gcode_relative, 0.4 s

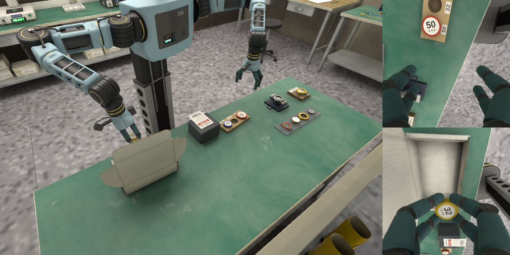R 300 -419 193, 7 16 -98, -97 25 -3, 7, tips 19 -11 130, 19 13 130, -19 16 131, -19 -15 131. L 412 229 171, 0 0 -100, -100 -5 0, 92, tips 19 54 131, 19 -54 131, -19 -54 132, -19 54 131. Base. Camera 819 -651 752, -48 52 -70, 74 67 -1

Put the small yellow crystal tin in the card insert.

T1 G91 G1 X28.5 Y91.0 Z-0.1 A0.0 B0.0 C1.3 S0.4
T2 G91 G1 X-0.2 Y-0.7 Z-0.6 A0.0 B0.0 C0.0 S92.4
